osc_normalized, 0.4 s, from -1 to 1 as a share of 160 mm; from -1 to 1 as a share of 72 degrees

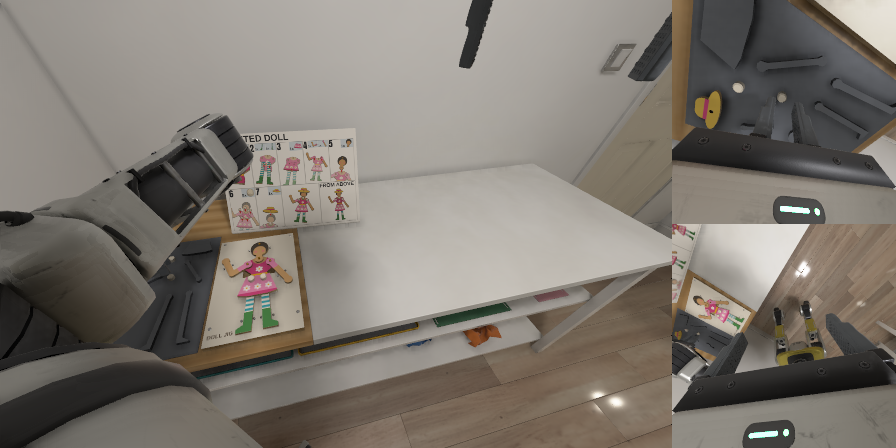R 403 4 1285, 0 0 -100, 0 -100 0, 110. L 239 606 835, 0 0 -100, -56 -83 0, 24. Base. Head 29 41. Camera 114 41 1308, 66 37 -65, 49 -87 0

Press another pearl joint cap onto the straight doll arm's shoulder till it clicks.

[0.000, 0.000, 0.000, 0.000, 0.000, 0.000, -1.00, -0.008, 0.013, -0.057, 0.000, 0.000, 0.000, 0.56, 0.000, 0.000, 0.000, 0.000, 0.000]
